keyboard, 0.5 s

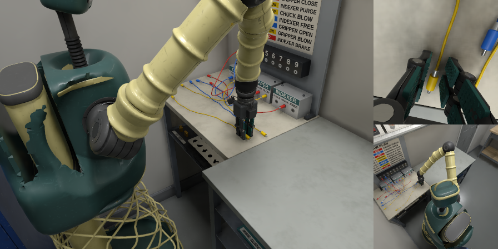R 181 695 944, 0 100 0, 90 0 44, 24. Base. Camera 1585, -5 56 83, 100 9 0

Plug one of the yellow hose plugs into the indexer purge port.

> f3 x24
